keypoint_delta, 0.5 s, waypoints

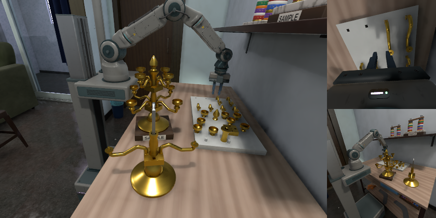R 336 336 913, 1 100 4, 98 0 -22, 25. Base. Camera 439, 2 45 89, 100 -3 0

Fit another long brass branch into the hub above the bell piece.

R538509531498499499500499507 B500500500
